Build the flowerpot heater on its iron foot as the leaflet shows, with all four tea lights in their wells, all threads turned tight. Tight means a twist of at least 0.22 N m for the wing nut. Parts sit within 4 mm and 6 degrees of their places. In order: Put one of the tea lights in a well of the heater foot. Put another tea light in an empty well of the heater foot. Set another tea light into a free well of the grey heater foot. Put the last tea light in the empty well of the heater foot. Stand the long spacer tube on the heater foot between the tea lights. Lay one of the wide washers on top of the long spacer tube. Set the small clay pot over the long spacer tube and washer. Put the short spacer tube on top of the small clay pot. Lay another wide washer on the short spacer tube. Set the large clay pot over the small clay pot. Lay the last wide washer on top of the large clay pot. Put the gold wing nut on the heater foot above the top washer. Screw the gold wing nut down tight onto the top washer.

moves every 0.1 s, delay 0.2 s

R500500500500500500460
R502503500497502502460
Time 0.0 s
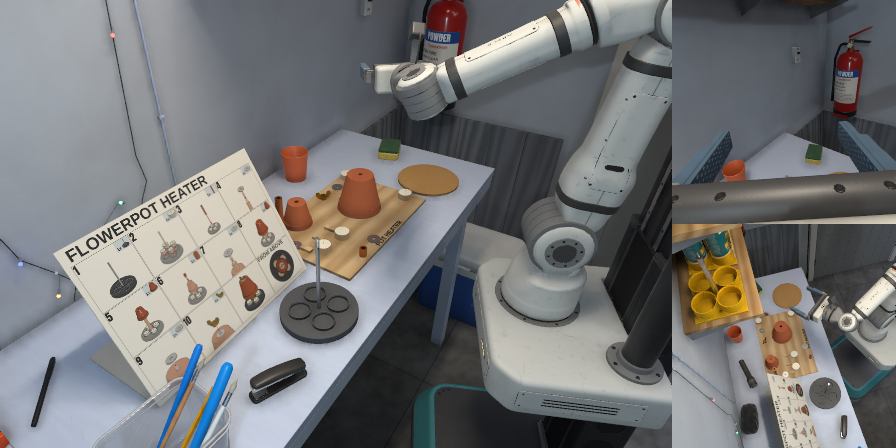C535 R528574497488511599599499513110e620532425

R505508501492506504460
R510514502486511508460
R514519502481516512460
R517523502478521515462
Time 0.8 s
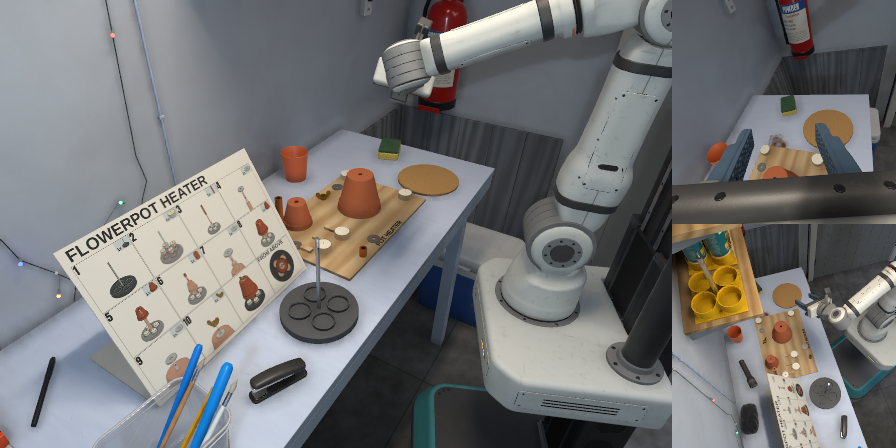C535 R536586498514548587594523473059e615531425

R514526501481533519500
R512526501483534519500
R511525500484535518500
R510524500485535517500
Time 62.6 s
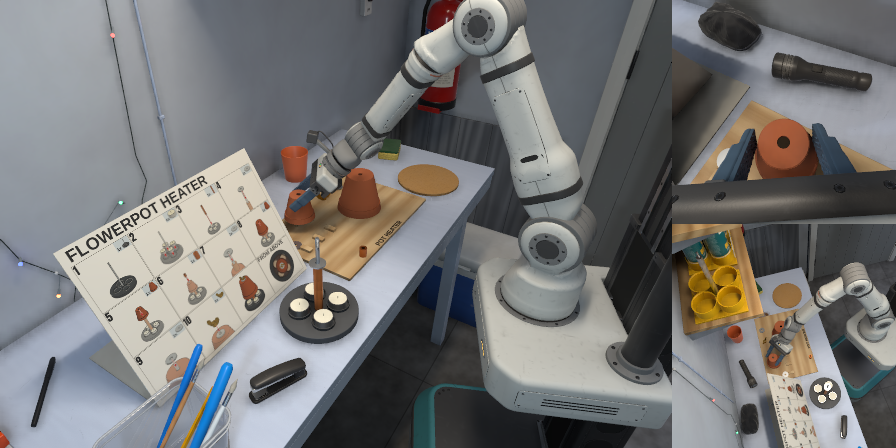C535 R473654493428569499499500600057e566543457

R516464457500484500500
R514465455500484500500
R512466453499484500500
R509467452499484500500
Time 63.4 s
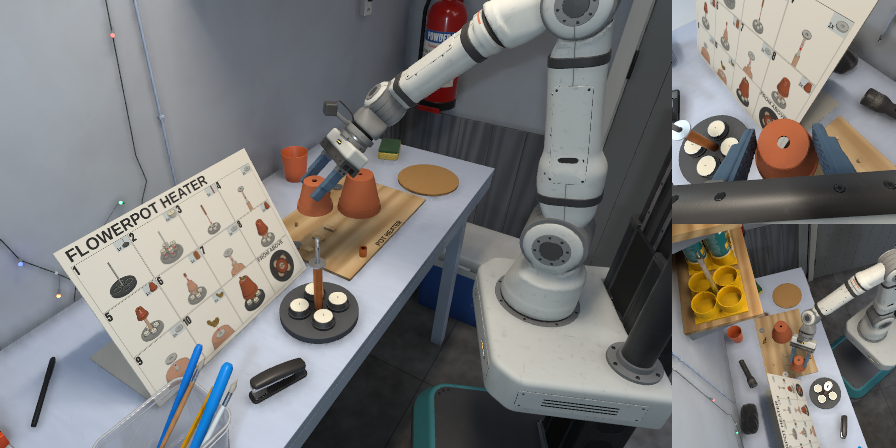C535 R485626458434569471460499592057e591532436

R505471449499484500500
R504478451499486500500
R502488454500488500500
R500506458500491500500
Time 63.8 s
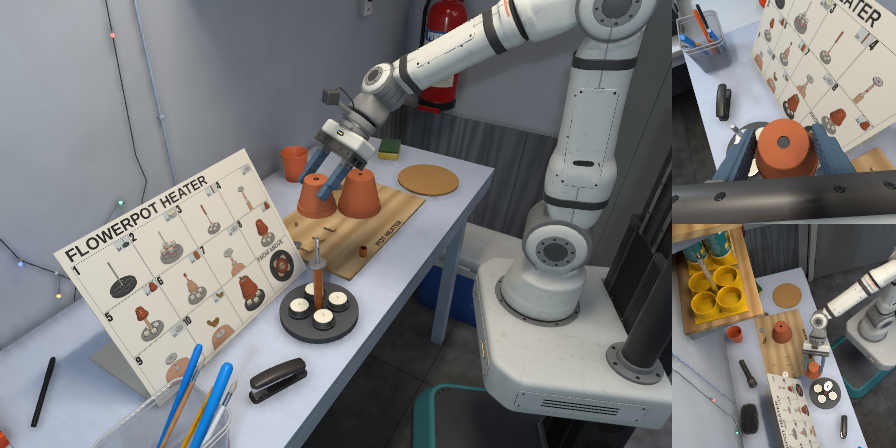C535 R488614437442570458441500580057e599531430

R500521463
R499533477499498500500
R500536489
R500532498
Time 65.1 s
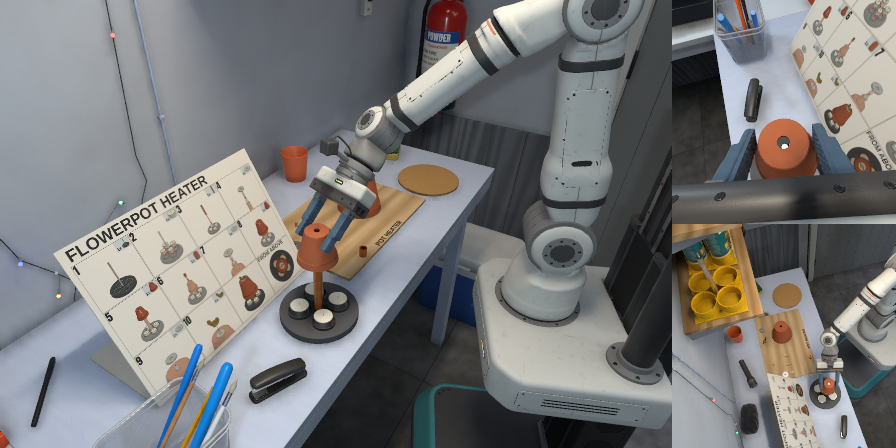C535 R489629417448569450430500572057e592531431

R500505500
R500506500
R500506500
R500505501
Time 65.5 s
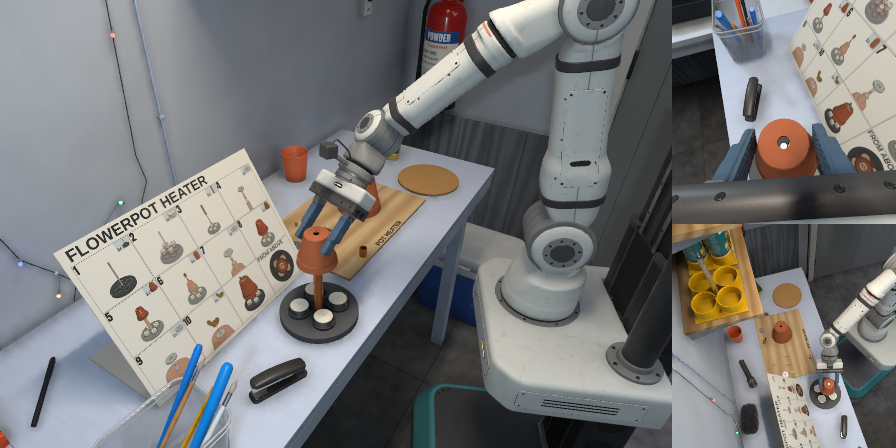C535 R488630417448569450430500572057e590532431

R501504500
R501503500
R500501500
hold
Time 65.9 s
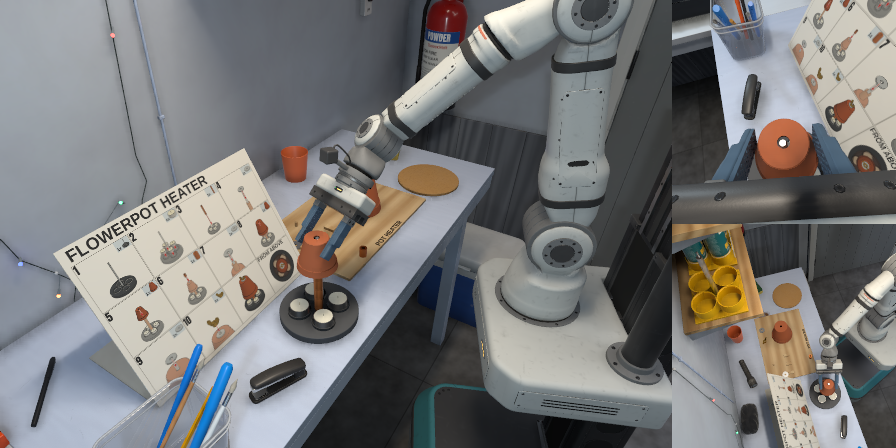C535 R489633417448569450430500572057e589532431

hold
R500506500
R500514500
R500520500
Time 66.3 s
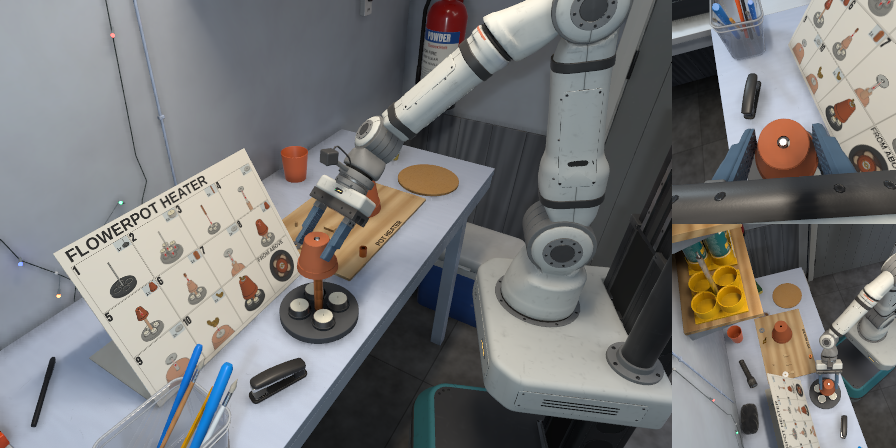C535 R489633417448569450430500572057e588532431

R500522500
R500521500
R500518500
R501511500
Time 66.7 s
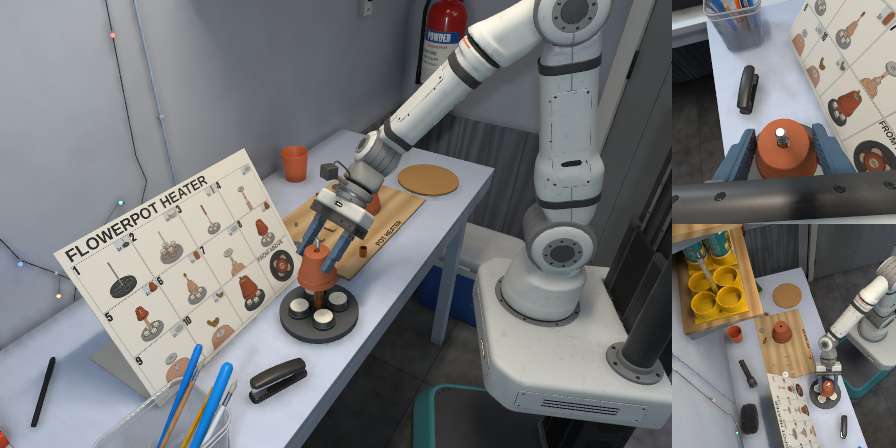C535 R488641417448569450430500572057e583533433

R501505500500500500513
hold
hold
R500500500
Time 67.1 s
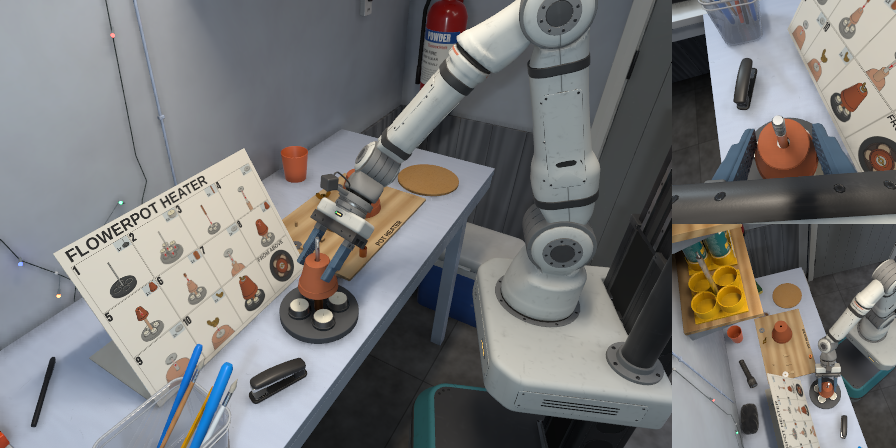C535 R489646417448569450430500572057e578534434

hold
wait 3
R504495504
R508489509
R515483519
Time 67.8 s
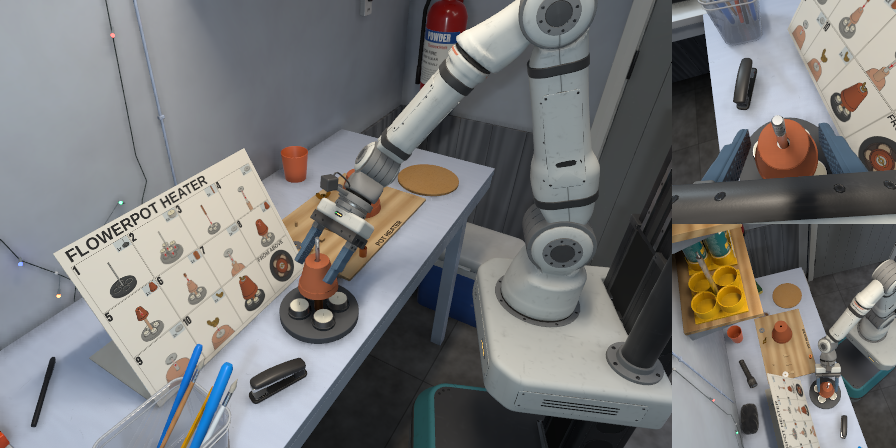C535 R488646417448569450430500572070e578534434

R520482528
R523484538501502500500
R524490544501503499461
R522501547501503498500
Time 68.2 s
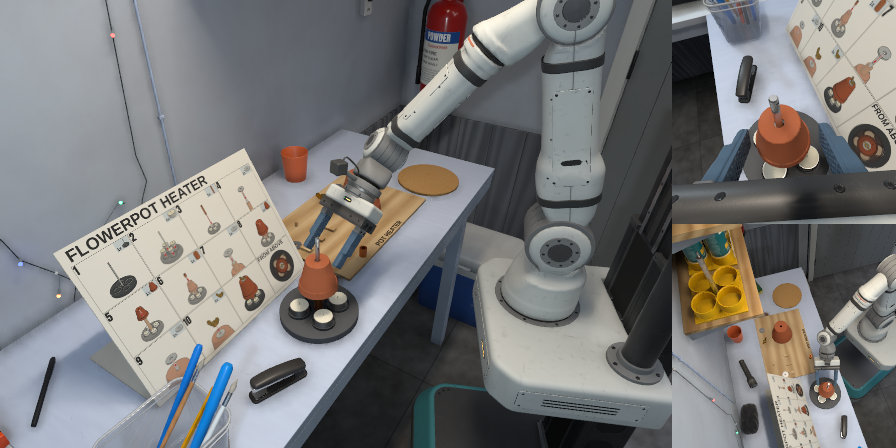C535 R494640424448569450431500572070e586532434

R519511549501503498500
R515521548502504498500
R513527546502504498500
R513532542502504498500
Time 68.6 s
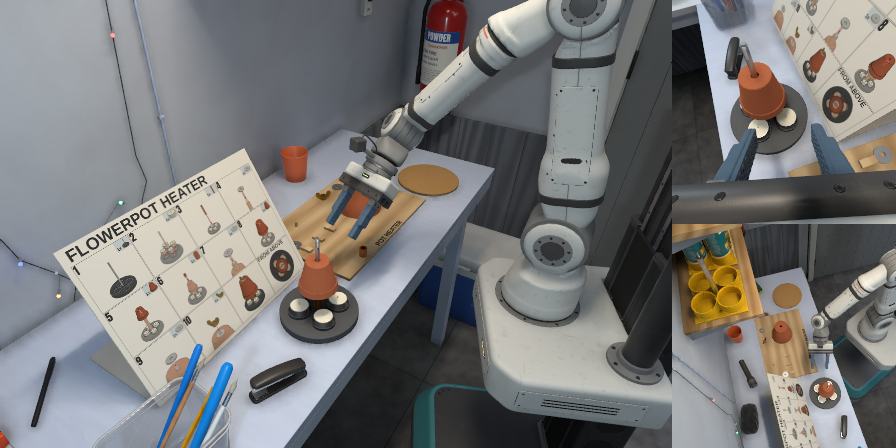C535 R502639443447571453434500575050e590532436

R515534539501504498500
R521534529501503498500
R524532520501502498500
R521525510
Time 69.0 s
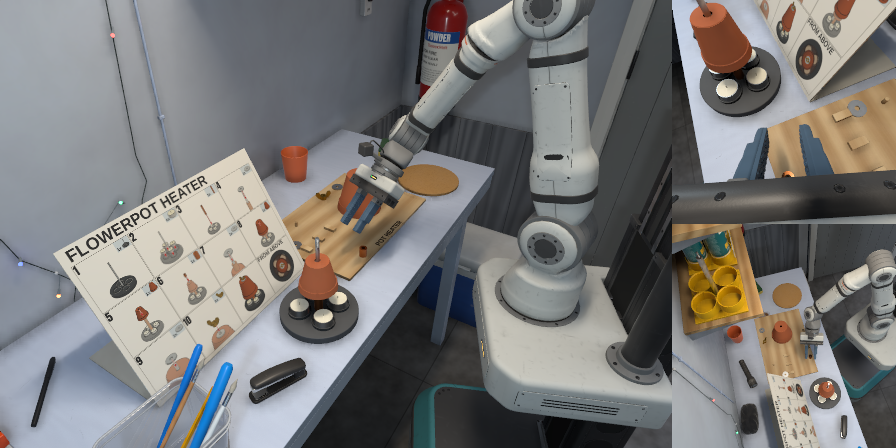C535 R508651461446573457438500578031e582535448

R515517504501501499500
R508508501
hold
R501500500
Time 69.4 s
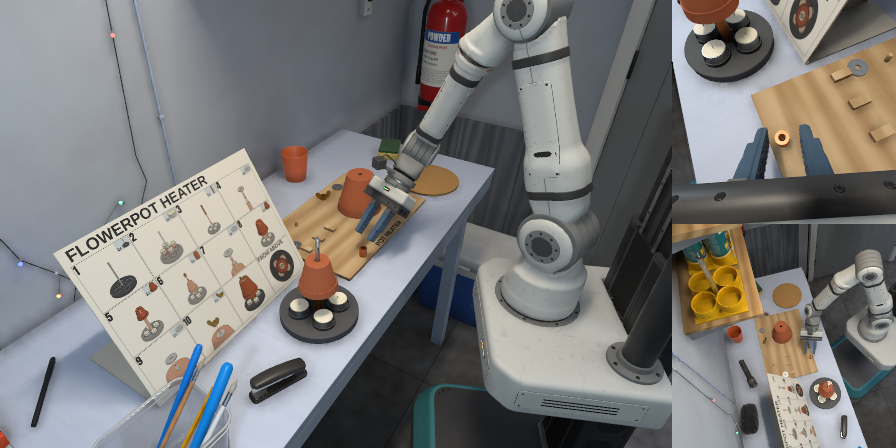C535 R516662466447574459439500579031e579538456

hold
R500501500
R498504498
R495509497
R493513495
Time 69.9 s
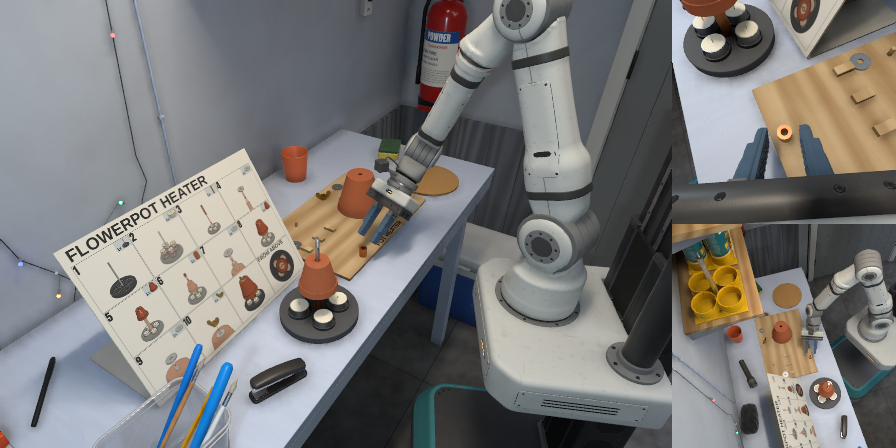C535 R517663466447574460440500580031e579538456

R492516494
R493515495
R495512496
R496507497500500501500
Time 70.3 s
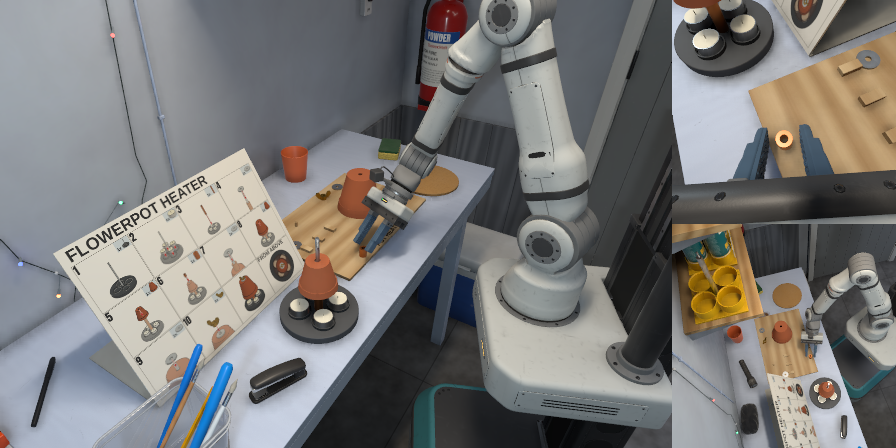C535 R514668464447574459440500580031e574540459

R498504498500500501481
hold
hold
hold
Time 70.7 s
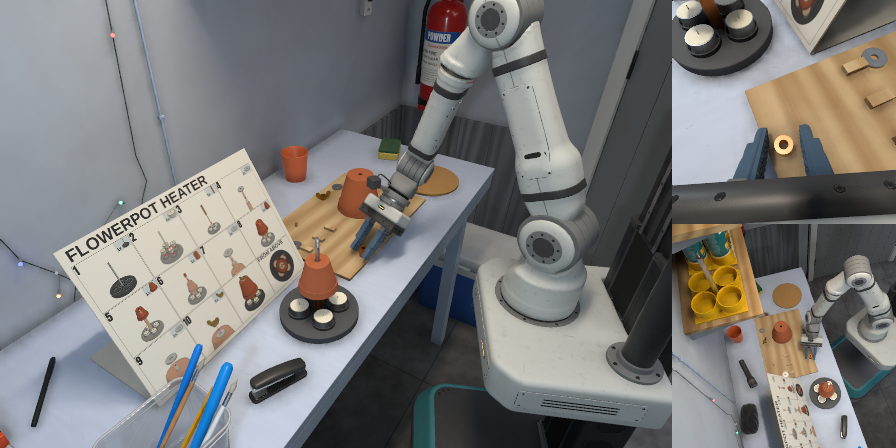C535 R512671463446574459440500580031e571542461

hold
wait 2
R500500500500500499495
hold
hold
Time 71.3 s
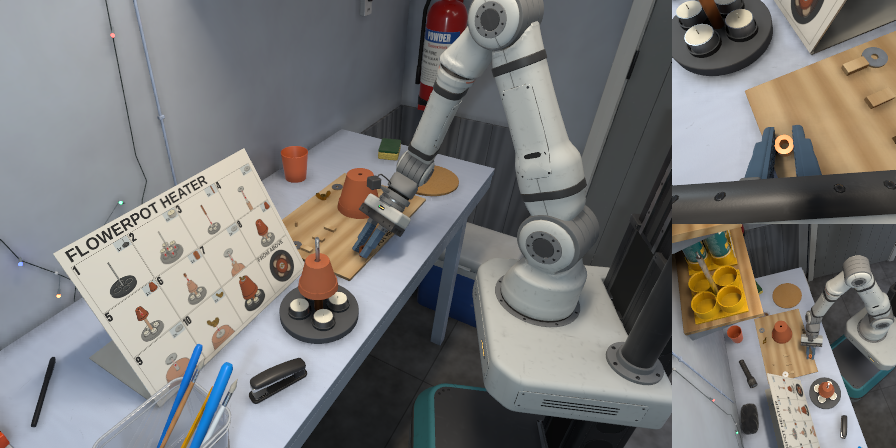C535 R513671463446574459440500580017e571542461

R499492499
R497483498
R490472494
R481465488
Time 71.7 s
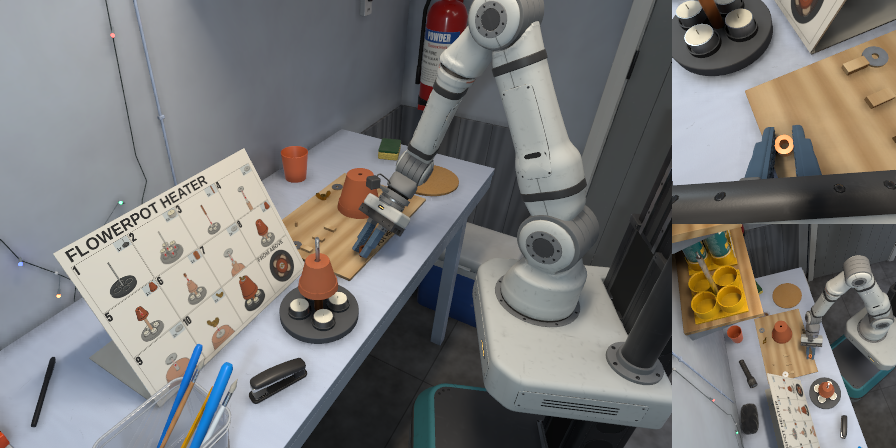C535 R512671463447574459440500580017e571542460

R474460484500499501500
R472459481
R473458479500498501500
R474458475
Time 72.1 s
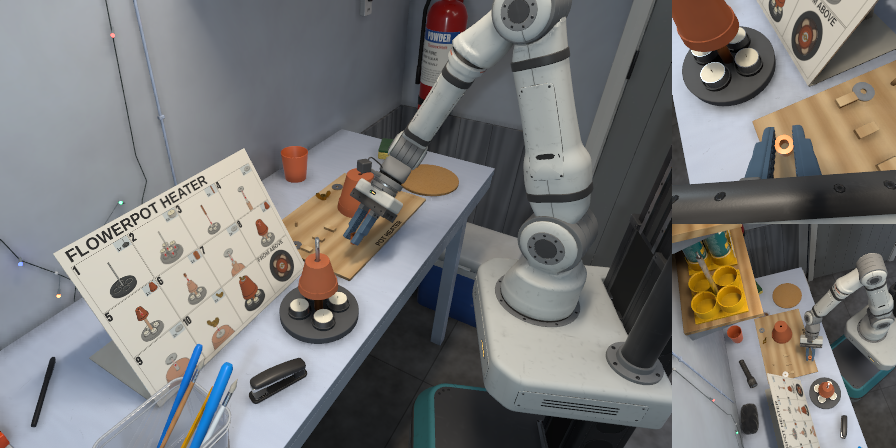C535 R506657459447574460439500579017e578537450

R479459470
R483461466499499500500
R487464462499498500500
R489466459
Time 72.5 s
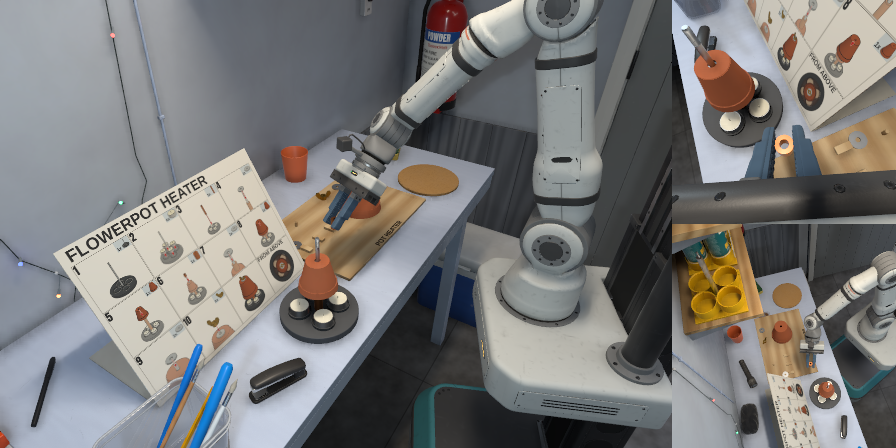C535 R496640448447574459438499578017e586533439

R490470456
R491474456500499500500
R492480461
R494486469499499500500
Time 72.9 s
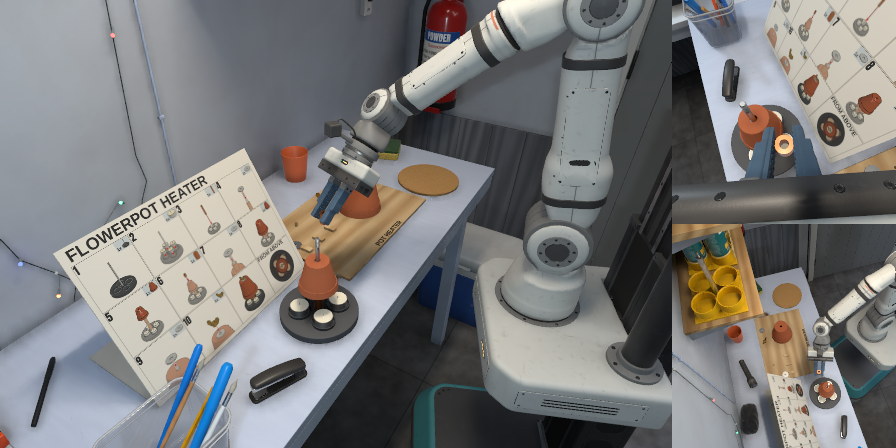C535 R491626432448574458437500577017e595531431

R497495480
R499504489
hold
hold
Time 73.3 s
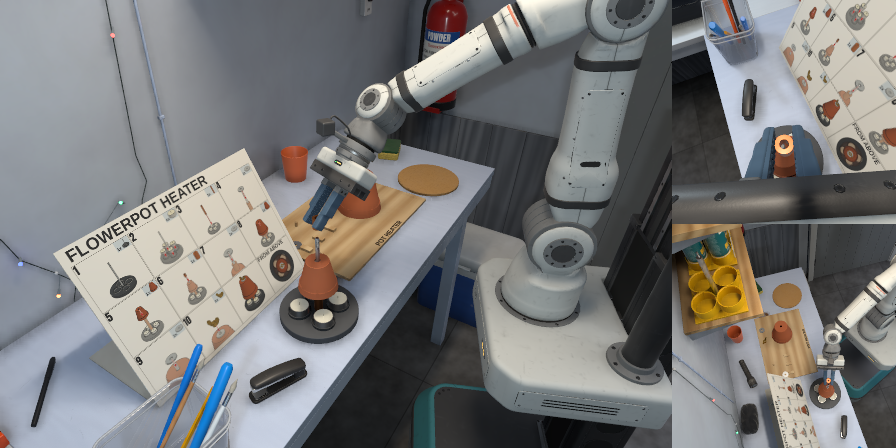C535 R489621418449574457436500577017e599531429

hold
R500500500
R499502500
R500504500
R500505500
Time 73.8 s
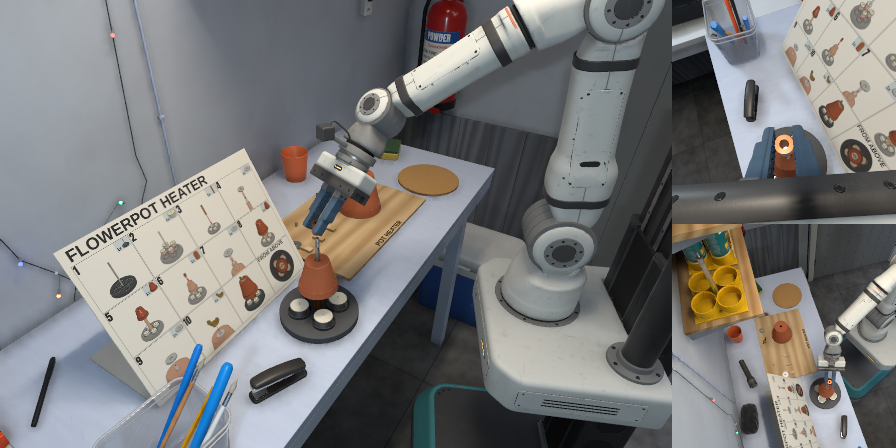C535 R489622417449574456436501577017e598531429

R500504500
R500504500
R500504500
R500503500
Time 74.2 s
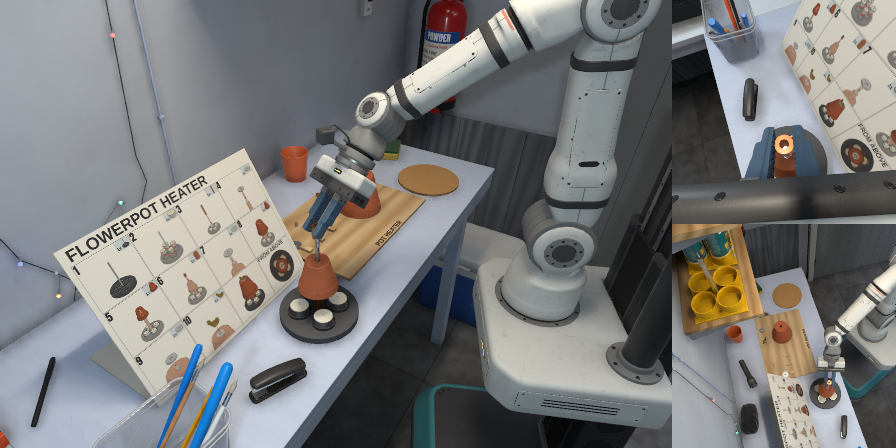C535 R489624417449574457436501577017e597531429

R500503500
R501503500
R500503500
R500503500
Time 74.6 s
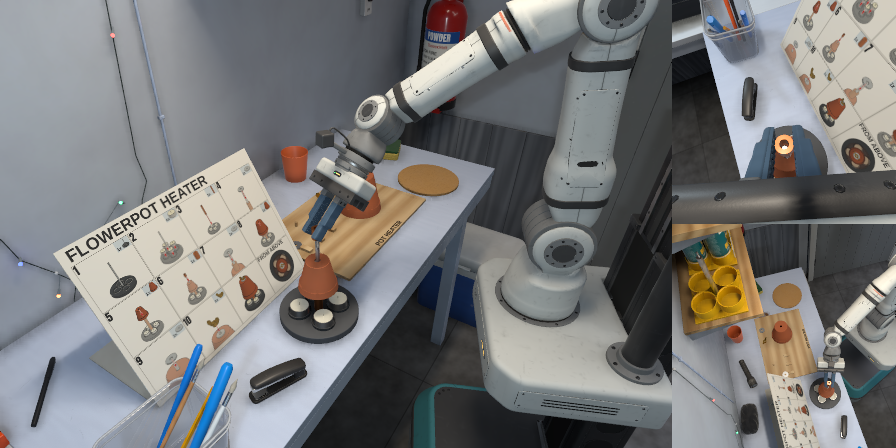C535 R489625417449574456436501577017e596531429

R500503500
hold
hold
hold
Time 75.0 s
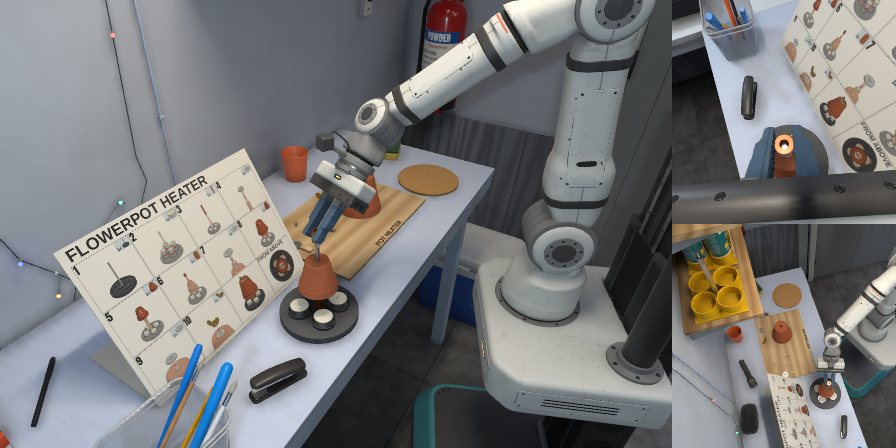C535 R489627417449574456436501577017e595531429

R500505500
R500512500
R500518500
R500520500
R500519500501500500500
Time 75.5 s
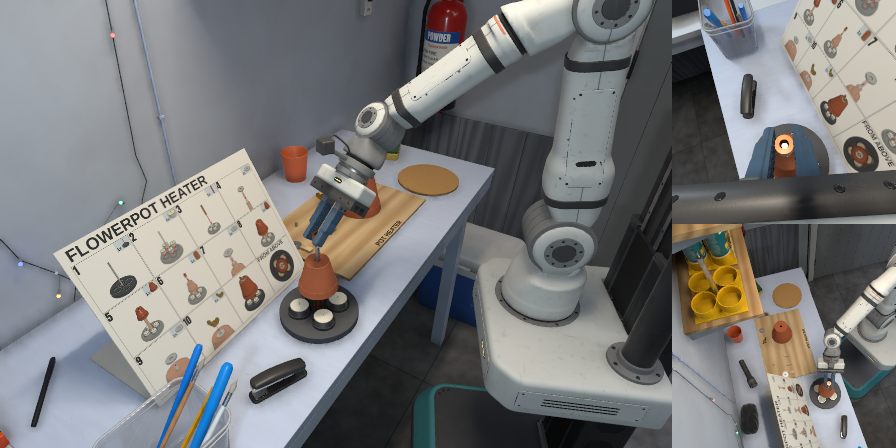C535 R489629417449574457436501577017e594531430

R500516500
R500510500
R500505500500500500512
hold
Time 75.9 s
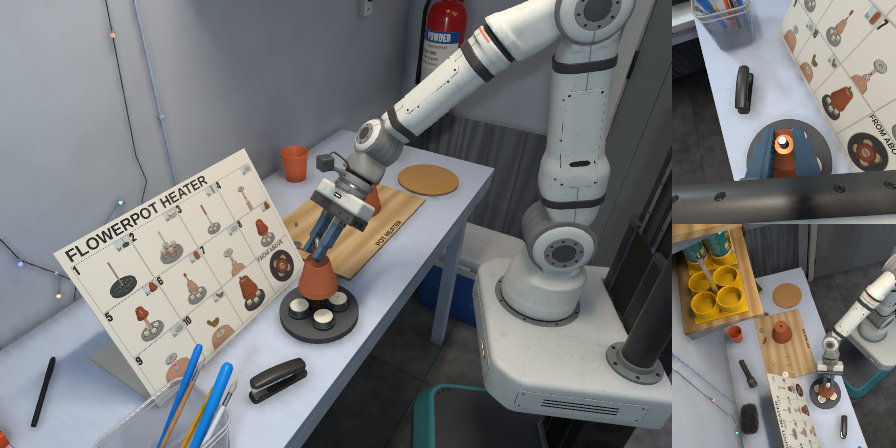C535 R489637417449574457436500577017e588532431

hold
hold
hold
R500500500
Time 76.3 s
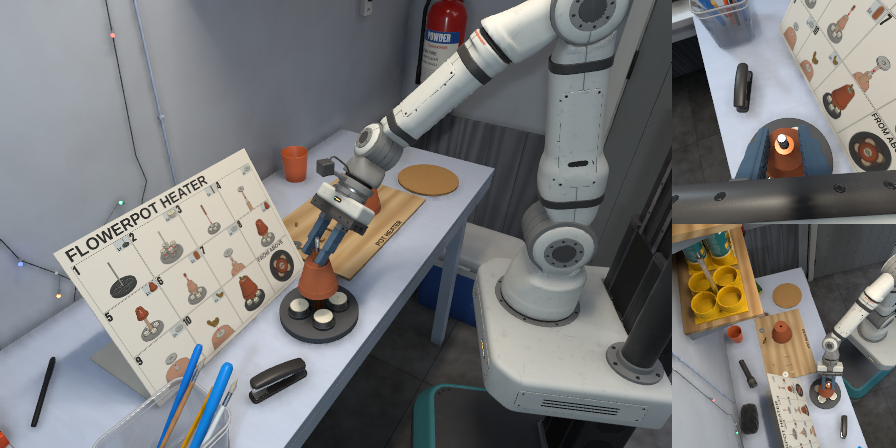C535 R489638417449574457436500577029e587532431

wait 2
R505494504
R512488510
R524488519
R531493528500500500514
R530501537
R524507542500501500500
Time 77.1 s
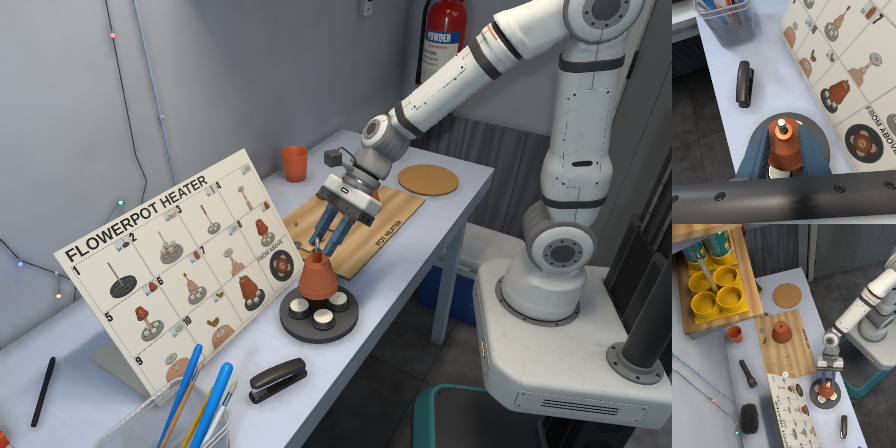C535 R493634421449574457436500576029e593531430

R508514546499507500500
R494517547499513501500
R485519547500517501500
R484518544500519501500
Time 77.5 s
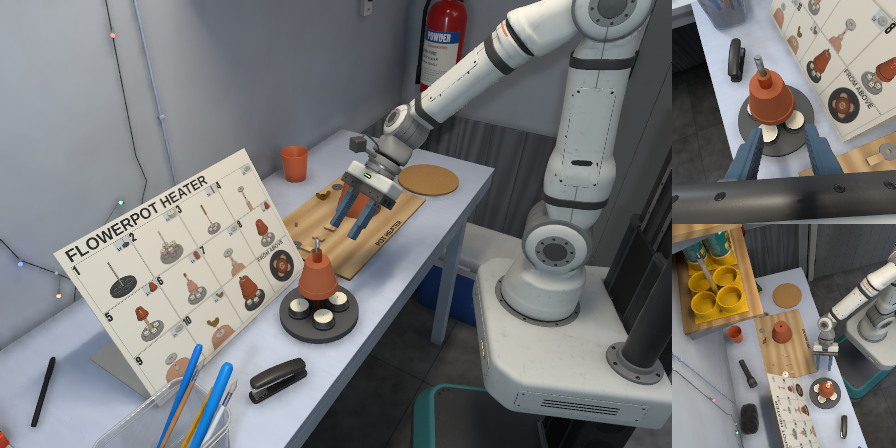C535 R502636438447574458438500579043e596531432

R482520542500520502500
R480522540500521502500
R477526536500521502500
R475528532500521502500
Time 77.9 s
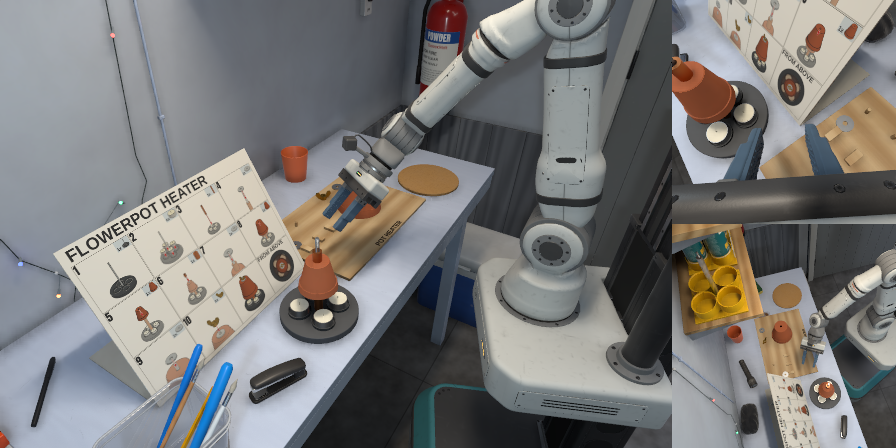C535 R496644456437572472460500592043e586533439

R473530527500520502500
R473530522500518502500
R478526515500512501500
R484519510501506501500
